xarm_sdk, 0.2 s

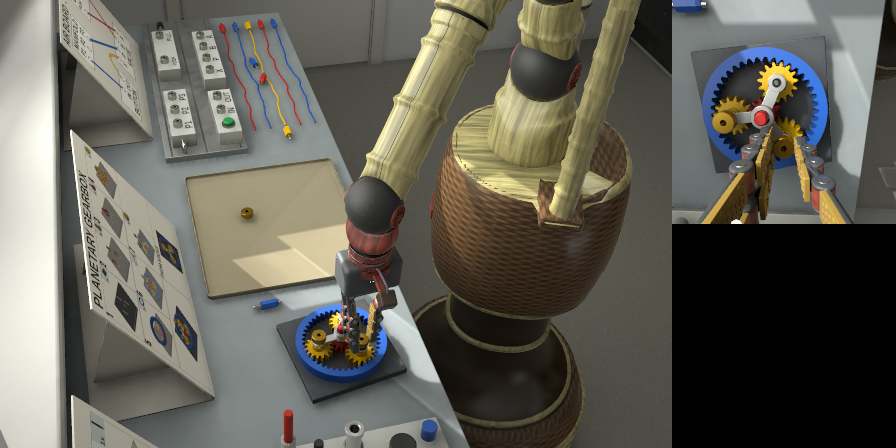R 305 510 76, 0 0 -100, -89 -47 0, 22. Base. Camera 265 1357 1085, 8 -73 -67, -99 -14 4
arm.set_servo_cartesian([304.6, 510.4, 76.2, -179.9, -0.1, -62.3])
arm.set_gripper_position(140)
base.move(0.0, 0.0, 0.0)

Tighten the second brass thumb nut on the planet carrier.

arm.set_servo_cartesian([303.1, 511.0, 75.5, -180.4, 0.1, -90.3])
arm.set_gripper_position(206)
base.move(-0.1, -0.1, 0.0)
